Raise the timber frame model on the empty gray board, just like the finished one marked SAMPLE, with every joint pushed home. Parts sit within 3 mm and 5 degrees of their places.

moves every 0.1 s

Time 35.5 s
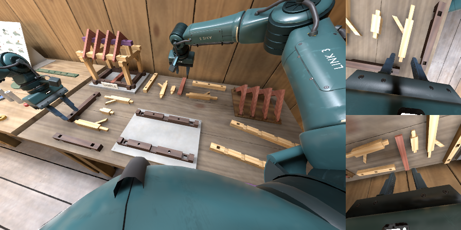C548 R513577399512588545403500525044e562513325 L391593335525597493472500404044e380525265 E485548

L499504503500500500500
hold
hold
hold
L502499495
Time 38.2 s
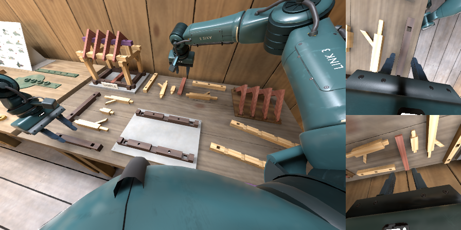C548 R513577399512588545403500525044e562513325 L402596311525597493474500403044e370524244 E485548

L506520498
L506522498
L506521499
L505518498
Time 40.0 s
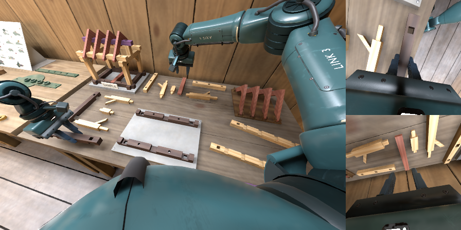C548 R513577399512588545403500525044e562513325 L409597310523597495485499401023e370523245 E485548

L538476503500483503500
L543481503500482503500e510481516
L545485502500482503500e513479520
L547488502501482502500e516480523
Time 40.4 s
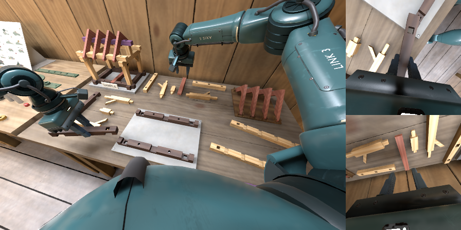C548 R513577399512588545403500525044e562513325 L427589311518598501511499401023e374516251 E485548

L548491503501482502500e519481526
L549492503501481502500e524480529
L548494503501481502500e528480530
L549495502502481501500e532480530
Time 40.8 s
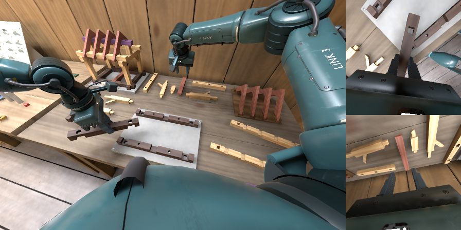C548 R513577399512588545403500525044e562513325 L448585312513599507538502407023e385506263 E485548

L548496502502482501500e536481530
L549497503502482501500e540481529
L548498503502481500500e544483527
L548499503503481500500
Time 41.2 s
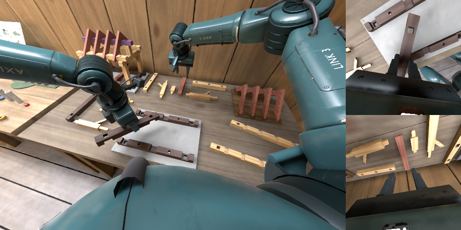C548 R513577399512588545403500525044e562513325 L469584313509599513561505421023e402498276 E485548

L548500503503481500500
L549501503503482500500
L548503502503482499500
L548504502504482499500
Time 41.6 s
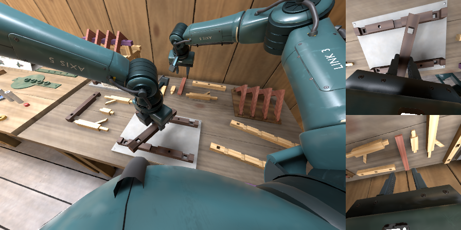C548 R513577399512588545403500525044e562513325 L490585314504598519581508441023e425494285 E485548

L548505503504482499500
L546507503504482499500e555500505
L541510502504484498500e550503502
L534512502504487498500
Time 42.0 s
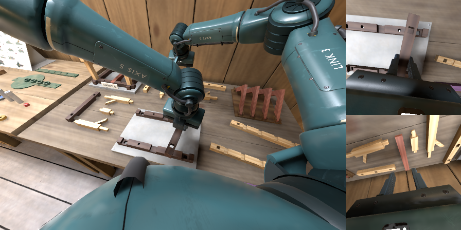C548 R513577399512588545403500525044e562513325 L510588315499597525593510465023e448495287 E485548

L522511501502491499500
L512509501501494499500e513510504
L504505501e503507504
Le500503502
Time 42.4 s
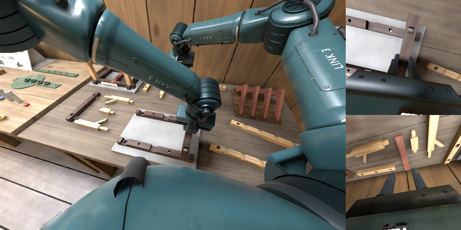C548 R513577399512588545403500525044e562513325 L516592315498596527596509475023e455498289 E485548

hold
hold
L501507499499500500500e499509505
L503514499e498519510
